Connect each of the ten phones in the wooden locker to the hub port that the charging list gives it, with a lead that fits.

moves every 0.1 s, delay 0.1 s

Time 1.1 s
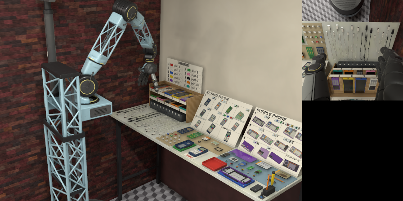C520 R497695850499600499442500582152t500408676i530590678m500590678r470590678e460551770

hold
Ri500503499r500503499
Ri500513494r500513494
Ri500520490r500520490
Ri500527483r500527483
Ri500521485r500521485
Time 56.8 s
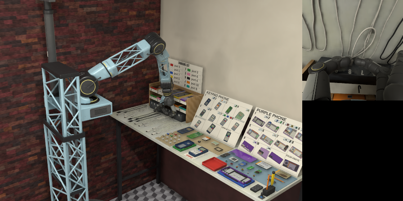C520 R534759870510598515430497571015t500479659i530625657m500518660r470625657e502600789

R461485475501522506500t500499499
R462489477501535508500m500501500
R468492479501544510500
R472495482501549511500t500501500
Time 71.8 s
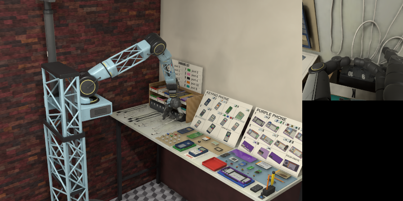C520 R548761854512599498429510570007t500482659i530594676m500513661r470595676e505605788

R502501502m500485492
R502500502t500511493m500484490r500499500
R503500502t500512492m500482489
R503500502t500513492m500481489
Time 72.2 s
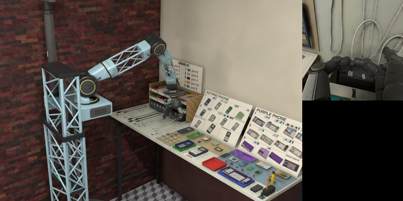C520 R548762855512599498429510570007t500482659i530594676m500513661r470595676e505606788

R502500502
R502499502
Rm500482489r500499501
Rt500511494m500485492
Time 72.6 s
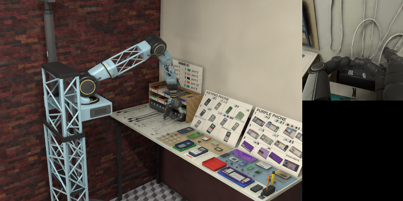C520 R549762856512599497429510570007t500482659i530594676m500512661r470595676e506607788

R501500500t500512493m500483490
Rt500513492m500482489
Rm500481488
Rt500516489m500476484r500499500
Rt500517489m500475483
R501499501m500474483
R502499502
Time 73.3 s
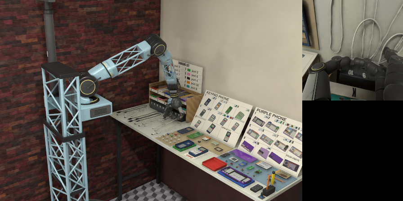C520 R549762856512599498429510570007t500482660i530594676m500512661r470595676e506607788

R503499503
R504499503
R505499504
R506499505
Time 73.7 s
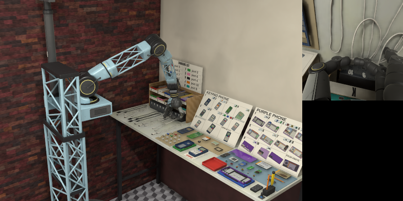C520 R549762856511599497429510570006t500482660i530594676m500512661r470595676e506607789

R506500505
hold
R500500500
Rt500518488
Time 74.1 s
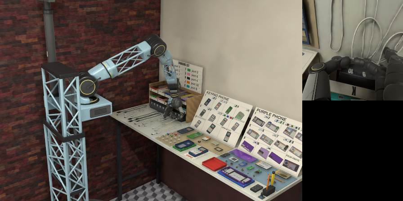C520 R550762856511599498428510568006t500482660i530594676m500512661r470594676e506607788

hold
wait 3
R500500501t500516490m500478486
R499500502t500515491m500480488r500500501
Rt500511493i500508496m500485491r500508497
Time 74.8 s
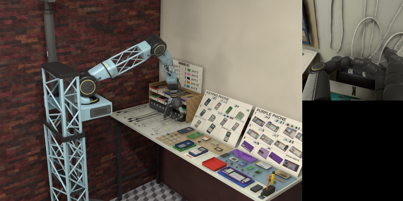C520 R550762856512599498428510569006t500482660i530594676m500512661r470594676e506607789

Rt500504496i500517491m500496496r500519490
Rt500499498i500525485m500504499r500520488
Ri500517489m500506499r500513492
Rt500499498i500514489m500506500r500509493
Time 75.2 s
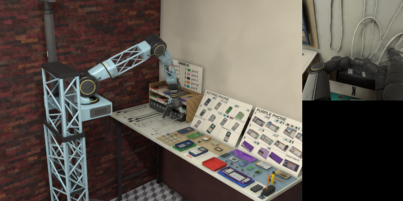C520 R549762857512599498429510569008t500482659i530615665m500513660r470612667e505607789

Rt500499499m500503500r500511492
Rr500512490
R499500499502501500500r500509492
R495503493510502501500r500502498
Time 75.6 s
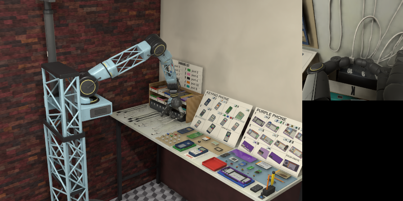C520 R549762857512599498429510570013t500481657i530624657m500518660r470625657e505607789

R491506488517502502500t500502500m500498500
R493505488514501502500t500500501m500495500
R496502495r500499501
R498500502502500501500t500501500i500499501m500498499r500498502
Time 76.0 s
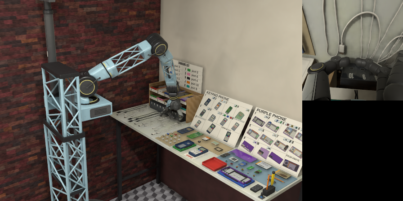C520 R547763854511598514430497572010t500481658i530625657m500515660r470625656e508605780

R499500501t500505498i500496503m500496497r500495505
Rt500503500i500499500m500499500r500500501
Rt500500499i500501499
Rt500501499i500500501m500497499r500499500
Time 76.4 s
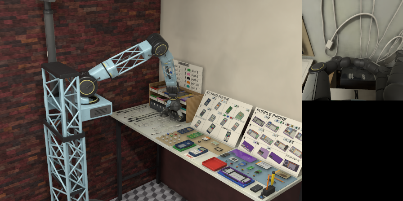C520 R547763854510598515431496572004t500484657i530622659m500512659r470623658e508605779

Rt500502501i500502499m500500501r500501499
Rt500501500i500499501m500498499
Rt500500501i500501499m500502502
Rt500501500m500501501r500504496
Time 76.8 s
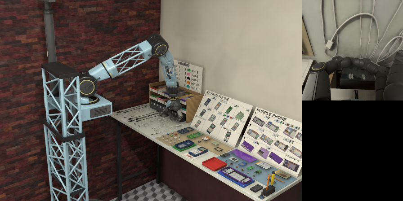C520 R547763854510598515431496572002t500485657i530623659m500511659r470622660e508605779

Ri500502498
hold
R501500501r500503497
R501500502500499500500i500503497
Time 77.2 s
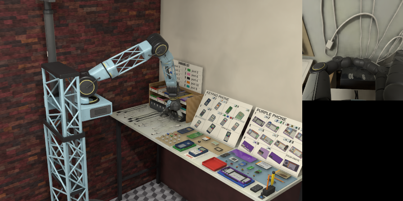C520 R547763854510598515431496572003t500485658i530622659m500512660r470621660e508605779

R502500503
R503500503500499500500r500503497
R503499504
R503499503
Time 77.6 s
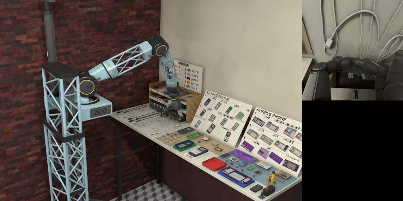C520 R548763855510598515430496571002t500486657i530622659m500512660r470620661e509606779

R504499503r500503497
R504500503
R504500503r500503497
R503500503r500503497
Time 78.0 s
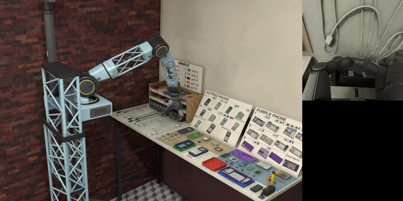C520 R549763856510598515430496571002t500486657i530622659m500512660r470619662e509607779

R503499503r500506494
R504500503r500507493
R504500503r500508493
Rr500508492
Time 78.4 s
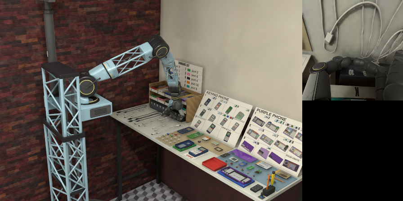C520 R550763857510598515429496571002t500486657i530622659m500512660r470618662e510608779

Rr500508492
hold
Rr500507492
R501498502500502500500t500498500m500502500r500508492
R500495501500501500500t500495500m500506500r500508491
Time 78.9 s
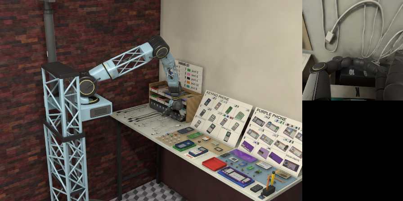C520 R551763857510598515428497570003t500485658i530622659m500512660r470621660e510608779

R499490498t500491500m500509500r500508491
R496485489500505501500r500507492
R493482477501511501500r500504496
R488485461501524502500r500501499
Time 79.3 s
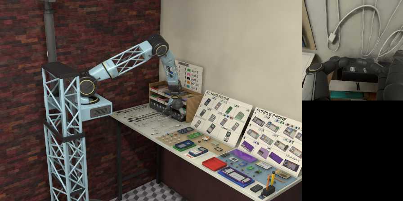C520 R550759855510598514431497572019t500478658i530622659m500520660r470624657e509605778

R486491449501536502500
R491501454500536501500r500501499
R499509469499528500500r500503497
R505512486499515500500
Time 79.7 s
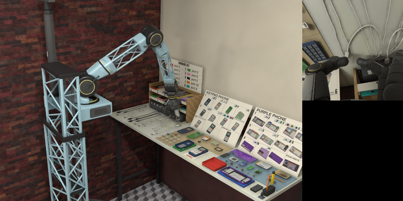C520 R546757836515598510472495596021t500476657i530622659m500521660r470622659e499591781

R506510495499506500500
R504505500
R502503501r500502498
R502503502
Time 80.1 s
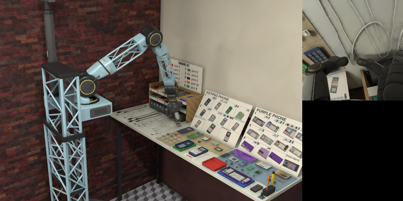C520 R547760835516598509477495597021t500476657i530622659m500521660r470624658e499592783

R501503501r500502498
hold
Rr500502498
Rr500499500
hold
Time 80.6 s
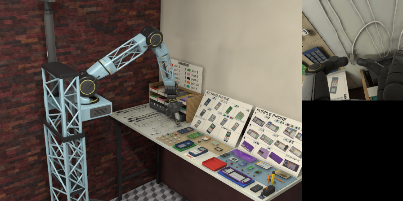C520 R548760835516598510476494597021t500476657i530622659m500521660r470624658e500592782

hold
R500501499498495500500r500499500
R499502498499489500500r500499500
R500507498499488500500r500505495
R502511501499490500500r500507494
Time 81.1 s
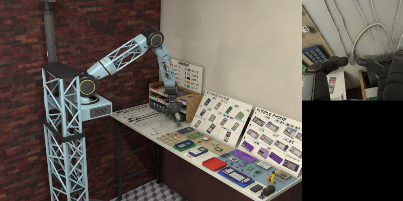C520 R547761835515598512466494594021t500476657i530622659m500521660r470618662e502594779

R503514503499494500500r500506494
R503514502r500505496
R501511500r500502498
R500507500
